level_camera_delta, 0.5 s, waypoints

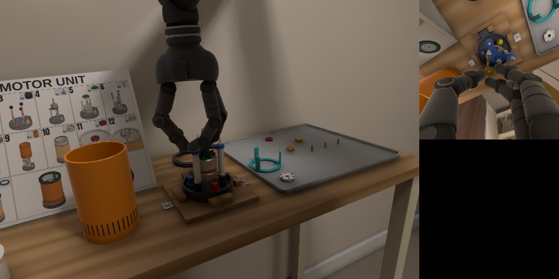R -42 173 493, 1 100 0, 99 -1 -12, 8, tips 0 -20 175, 15 19 178, -15 1 172. Base. Camera 307, -2 32 95, 100 7 0

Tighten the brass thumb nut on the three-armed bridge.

R500500500500500500492t500528487i500476490m500487495
